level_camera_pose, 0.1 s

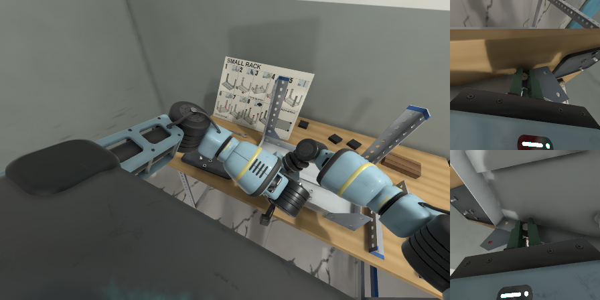R 145 552 333, -56 83 3, 75 52 -41, 12. L 127 554 304, -16 79 59, -77 -47 43, 12. Base. Head 28 49. Camera 576, 0 75 66, 100 0 0
R536638333444583503575552459012 L532638326484579559423453543012 B500500500 E500500

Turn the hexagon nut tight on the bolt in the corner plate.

R536638333444583503575552459000 L531639326492584554418464545027
